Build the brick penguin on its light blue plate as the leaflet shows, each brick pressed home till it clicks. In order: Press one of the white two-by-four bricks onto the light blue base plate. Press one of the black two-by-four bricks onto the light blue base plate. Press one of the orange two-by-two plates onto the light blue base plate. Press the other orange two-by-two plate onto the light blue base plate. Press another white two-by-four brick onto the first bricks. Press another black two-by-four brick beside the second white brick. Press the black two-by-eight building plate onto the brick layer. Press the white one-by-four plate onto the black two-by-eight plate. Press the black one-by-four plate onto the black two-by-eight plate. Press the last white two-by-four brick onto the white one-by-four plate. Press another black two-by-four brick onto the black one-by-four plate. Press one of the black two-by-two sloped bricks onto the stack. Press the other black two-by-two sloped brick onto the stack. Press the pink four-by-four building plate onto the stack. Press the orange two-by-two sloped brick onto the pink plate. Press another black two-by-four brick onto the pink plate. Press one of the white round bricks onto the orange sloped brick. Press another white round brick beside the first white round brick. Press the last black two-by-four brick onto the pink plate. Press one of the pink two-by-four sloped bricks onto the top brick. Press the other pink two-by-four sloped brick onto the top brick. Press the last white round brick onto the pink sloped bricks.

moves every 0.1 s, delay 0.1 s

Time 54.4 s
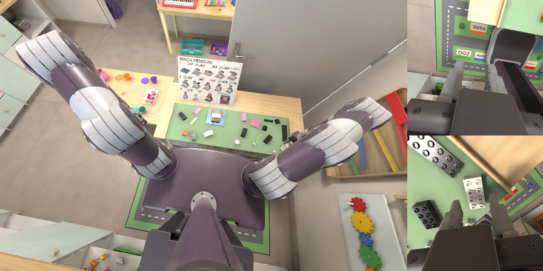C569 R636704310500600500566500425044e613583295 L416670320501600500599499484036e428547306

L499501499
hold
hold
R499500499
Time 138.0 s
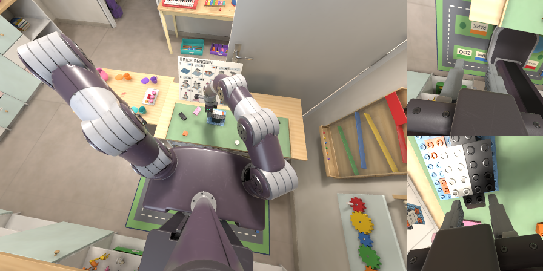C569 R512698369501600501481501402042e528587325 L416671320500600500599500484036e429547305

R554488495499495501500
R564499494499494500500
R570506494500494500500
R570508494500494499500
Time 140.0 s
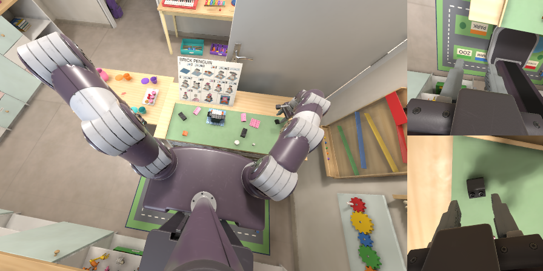C569 R635705359499600500517500401050e600607316 L416671320500600500599500484036e428547305

hold
hold
hold
hold
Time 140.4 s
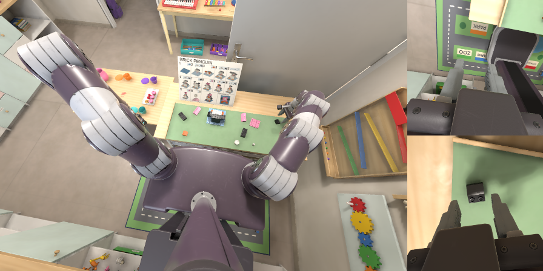C569 R636705359500600500517500401050e600607316 L416671320500600500599500484036e428547305

R499500500
hold
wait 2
R500510499
R500520499500501500500
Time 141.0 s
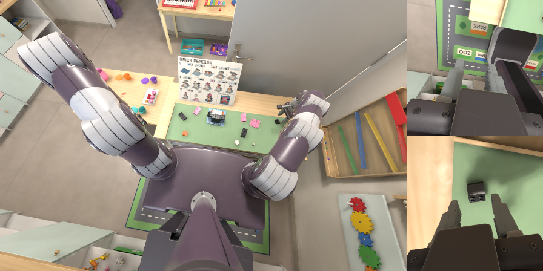C569 R636706359500600500517500401050e600608316 L416671320500600500599500484036e429547305

R500526498
R500523499500501500500
R500517499
R500510499
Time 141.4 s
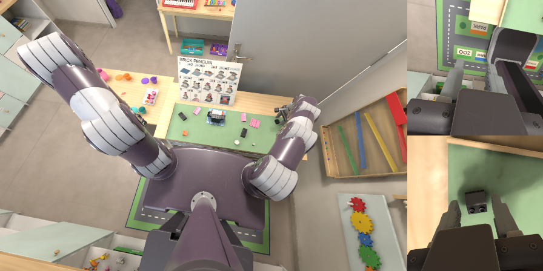C569 R635715359500600500515500401050e600618315 L416671320500600500599500484036e428547305

R500505499
hold
hold
R500500499500500500460
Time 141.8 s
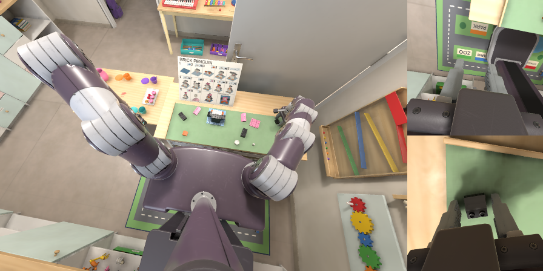C569 R636716359500600500516500401050e600620315 L416671320500600500599500484036e428547305

R499500499500500500460
R499500499500500500460
R500501500500500500490
R500501499500500500490
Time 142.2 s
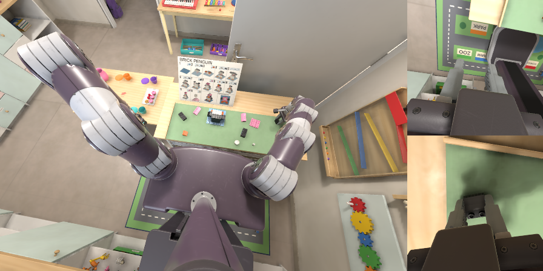C569 R636716359500600500516500401031e600620315 L416671320500600500599500484036e429547305

R500501499500500500490
hold
hold
hold
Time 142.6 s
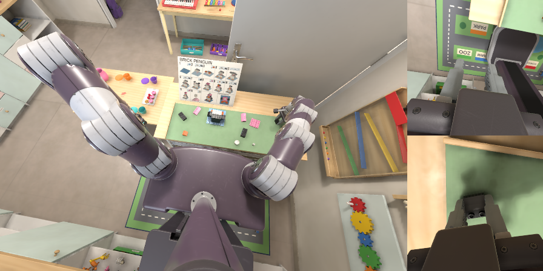C569 R636716359500600500516500401031e600620315 L416671320500600500599500484036e428547305

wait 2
R497489500500502500500
R491479500500503500500
R471473500500504500500
R451475500500505500500
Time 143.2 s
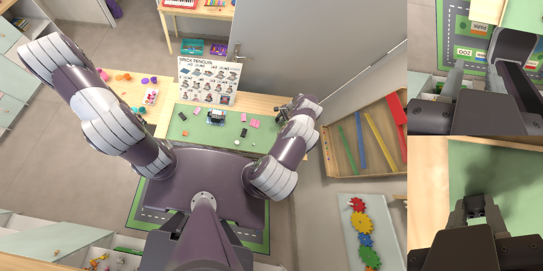C569 R630709359500600500512500401031e598608317 L416671320500600500599500484036e428548305

R438480501500507500500
R433488501499507501500
R431492501499507501500
R432493501499507501500
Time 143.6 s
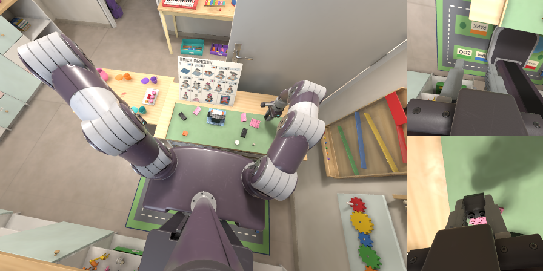C569 R604703361501600500502500400031e585591322 L416671320500600500599500484036e429547305

R431493501500507501500
R432493501500507501500
R431492502500507501500
R431493502499507501500
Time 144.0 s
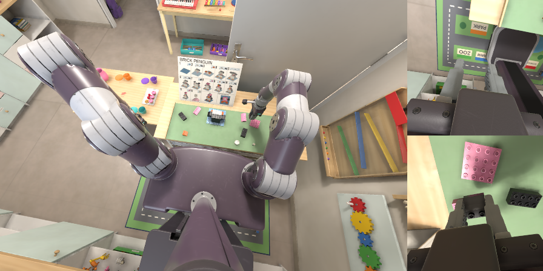C569 R576699362501600501492501400031e567584325 L416671320500600500599500484036e429547305

R432493501499507501500
R433493501500506501500
R438494501500506501500
R446496501500505501500
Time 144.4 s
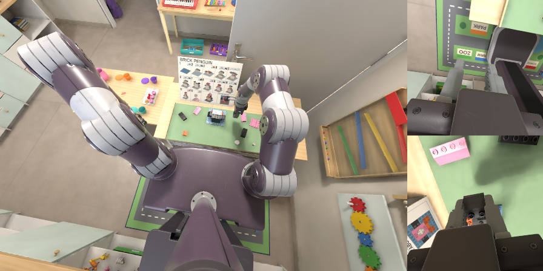C569 R549696363501600500483500401031e549581326 L416671320500600500599500484036e429547305

R460499501500503501500
R474501501
R488502500500501501500
R497501499
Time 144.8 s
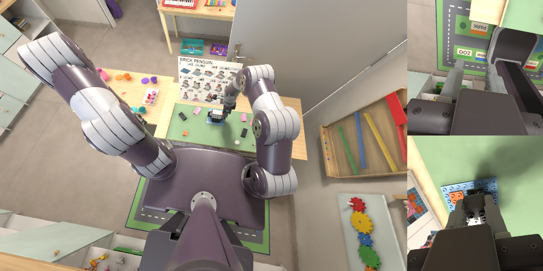C569 R537696364501600500480500402031e542581325 L416671320500600500599500484036e429547305

hold
hold
hold
hold
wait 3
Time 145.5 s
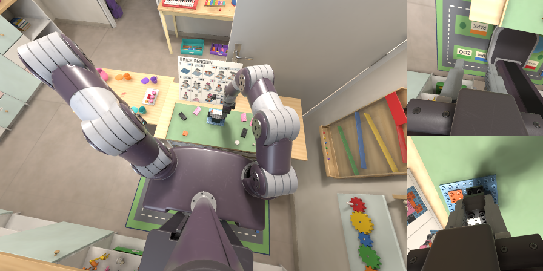C569 R536696364500600500480500402031e541581325 L416671320500600500599500484036e429547305

R501504499
R500508499
R500513499
R500516499
R500515499
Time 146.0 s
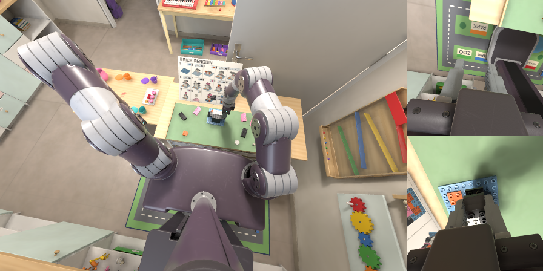C569 R536700364500600500480500402031e541585327 L416671320500600500599500484036e429547305

R500511499
R500506500
R499505499
R499505498
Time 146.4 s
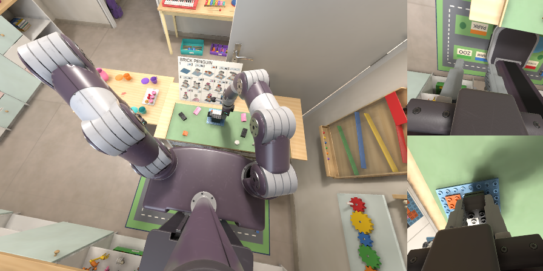C569 R536702365500600500480500402031e541587328 L416671320500600500599500484036e429548306

R499504497
hold
R500503497
R501505497
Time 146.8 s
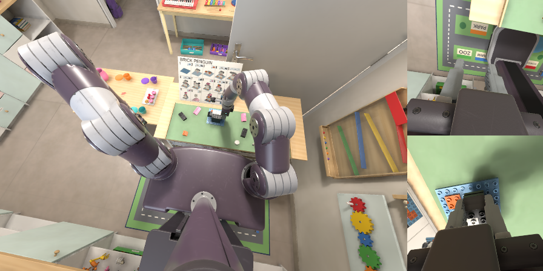C569 R536703364501600500479500402031e540587327 L416671320500600500599500484036e429548305

R501509497
R501512497499500500500
R501513496498500500500
hold
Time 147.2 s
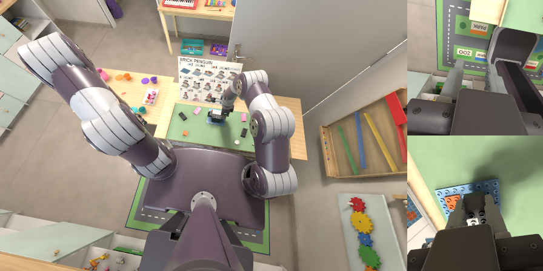C569 R536704365500600500480500402031e541588328 L416671321500600500599500484036e429548306

hold
R501509497499500500500
R501505498
R501504498500500500500
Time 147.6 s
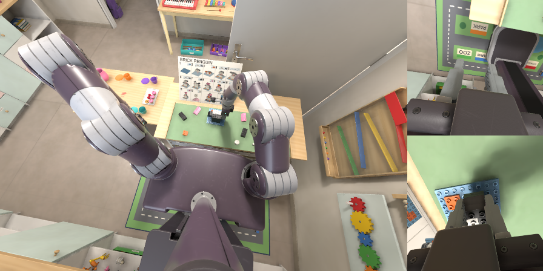C569 R536703365500600500480500402031e541588328 L416671320500600500599500484036e429548306

hold
hold
R501501499
hold
hold
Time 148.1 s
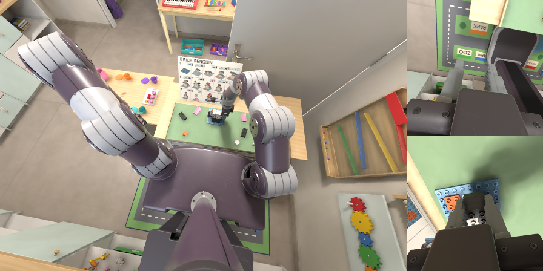C569 R536703364500600500480500402031e541588327 L416671320500600500599500484036e429547305

hold
R501501499500500500511
hold
hold
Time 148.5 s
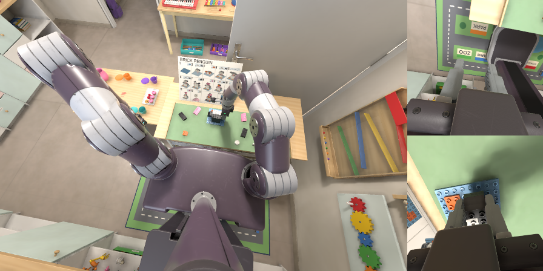C569 R536704364500600500480500402042e541588327 L416671320500600500599500484036e429547305

hold
R500500499
R500495499
R502488498
R516487497500502500500
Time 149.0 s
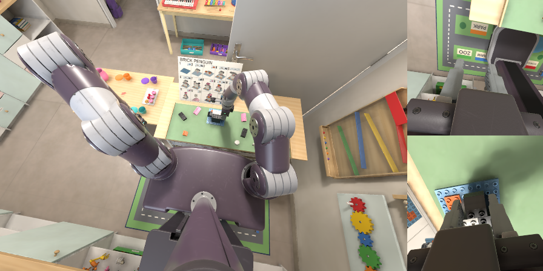C569 R536701364500600500480500402042e541585326 L416671320500600500599500484036e429547305

R534490495500504500521
R550498493500506501500
R557505492500506500500
R560508493500506500500
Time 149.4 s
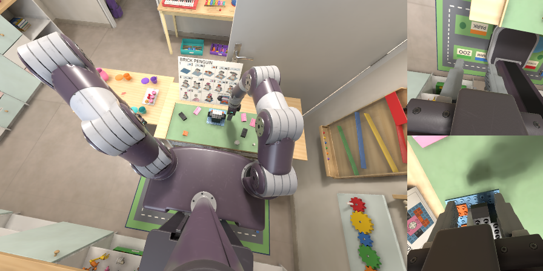C569 R551699362499600500474500404063e553582326 L416671320500600500599500484036e429547305

R560509492500506500500
R560509492500507499500
R559510492500507499500
R554509493500506499500
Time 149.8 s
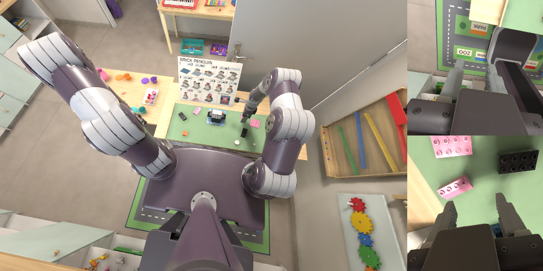C569 R575702359499600500465500406063e570586325 L416671320500600500599500484036e429547305

R546507493500505499500
R534505495
R522504497
R512503498
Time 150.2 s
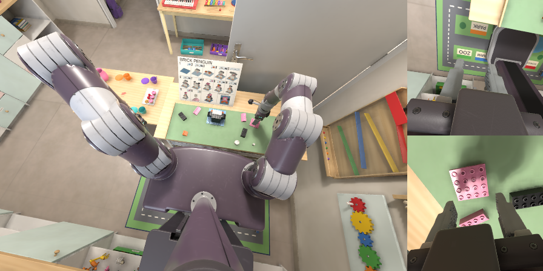C569 R593705356499600500460500409063e579589323 L416671320500600500599500484036e428547305

hold
hold
hold
hold
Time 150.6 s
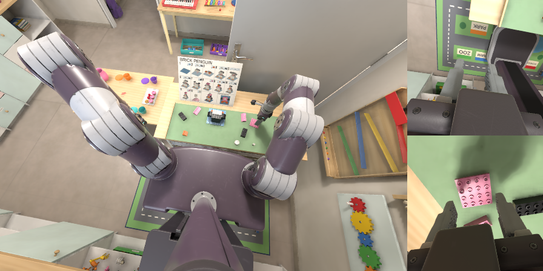C569 R594705356500600500460500408063e580589322 L416671320500600500599500484036e429547305

R500510500
R499520500
R499525500
R500523501
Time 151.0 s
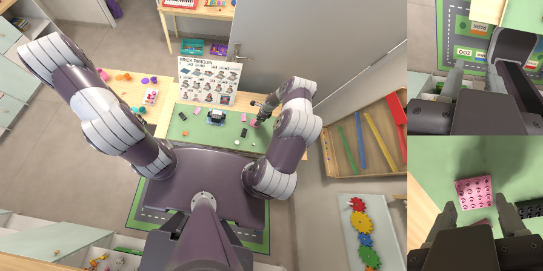C569 R594710357500600500460500408063e580595324 L416671320500600500599500484036e429547305

R500517500
R500510499
hold
hold
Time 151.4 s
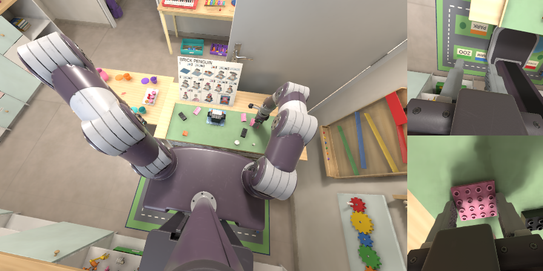C569 R594716357500600500460500408063e580599324 L416671320500600500599500484036e429547305

R500501499500501500460
R500501499500501500460
R500501499500500500460
R500501499500500500490
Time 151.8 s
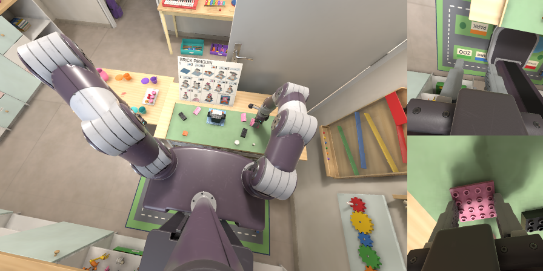C569 R594716357500600500459500409057e580600324 L416671320500600500599500484036e429547305

R500501499500500500490
R500500499500500500490
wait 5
R499492500501499500500
R495483500501498500500
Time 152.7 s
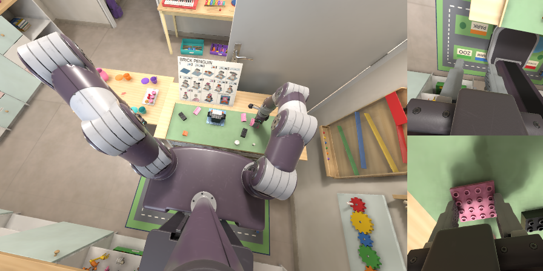C569 R594715357500600500460500409057e580598324 L416671320500600500599500484036e429547305

R481474502500497500500
R466471503499496500500
R453475505499495500500
R445482506499495501500
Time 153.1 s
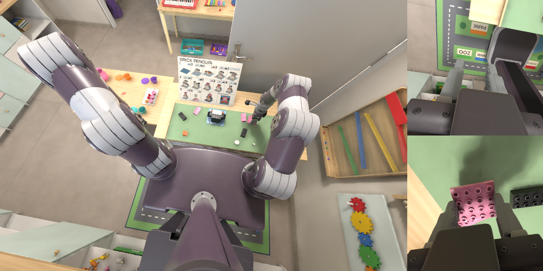C569 R581704359501600500465501406057e571587325 L416671320500600500599500484036e429547305

R441487506500495501500
R440488507500495501500
R440489506500495501500
R441489507500495501500
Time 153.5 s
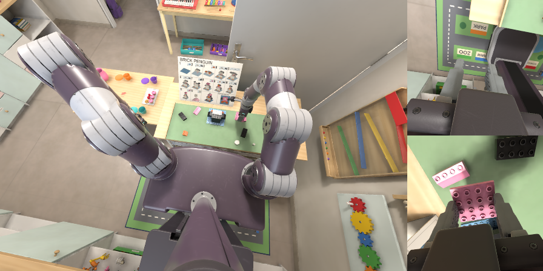C569 R554698362501600500472501404057e555582326 L416671320500600500599500484036e429547305

R441491507500495501500
R441493507500495501500
R447495506500495501500
R455497504499496501500
